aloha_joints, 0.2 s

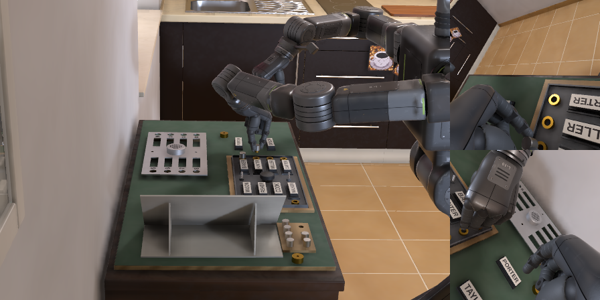R joints 86 83 -82 126 78 -57 21, 408 -299 143, 0 0 -100, 90 43 1, 35, tips 15 12 125, 15 81 126, 6 44 74, -10 40 66, -21 39 59. L joints 83 -8 -86 48 116 -82 -82, 441 -149 66, -1 1 -100, 71 71 0, 5, tips 15 -31 124, 16 -57 126, 6 -45 64, -10 -42 56, -22 -41 52. Torso joints 283. Base. Camera 607 1761 804, -4 -93 -37, -100 3 3
[1.448, -0.143, -1.497, 0.840, 2.020, -1.426, -1.434, 0.05, 0.015, -0.031, 0.124, 0.016, -0.057, 0.126, 0.006, -0.045, 0.064, -0.010, -0.042, 0.056, -0.022, -0.041, 0.052, 1.509, 1.449, -1.425, 2.203, 1.357, -0.994, 0.372, 0.36, 0.015, 0.012, 0.125, 0.015, 0.081, 0.126, 0.006, 0.044, 0.074, -0.010, 0.040, 0.066, -0.021, 0.039, 0.059, 0.283, 0.000, 0.000, 0.000]

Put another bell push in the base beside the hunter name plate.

[1.429, -0.161, -1.499, 0.807, 2.006, -1.416, -1.459, 0.00, 0.016, -0.044, 0.121, 0.018, -0.044, 0.121, 0.006, -0.045, 0.063, -0.010, -0.042, 0.056, -0.021, -0.041, 0.052, 1.510, 1.447, -1.424, 2.204, 1.356, -0.995, 0.375, 0.36, 0.015, 0.012, 0.125, 0.015, 0.081, 0.126, 0.006, 0.044, 0.074, -0.010, 0.040, 0.066, -0.021, 0.039, 0.059, 0.283, 0.000, 0.000, 0.000]
